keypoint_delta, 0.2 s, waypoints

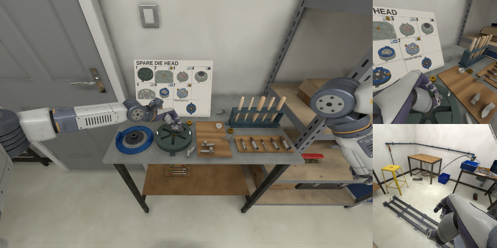R 450 326 178, 49 87 7, 19 -2 -98, 27, tips 15 17 124, 15 76 125, 6 44 74, -10 40 66, -21 39 60. L -34 459 475, 60 78 -17, -28 0 -96, 0, tips 15 -35 124, 16 -57 126, 7 -45 63, -10 -42 56, -22 -41 51. Base. Head 0 43. Camera 1381, 0 68 73, 100 0 0

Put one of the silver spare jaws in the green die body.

R500500500499500505501500496t500500500i500500500m500500500l500500500 L521502489493496476496496465t501485495i502514495m500500500r499500500l500500500 E499500
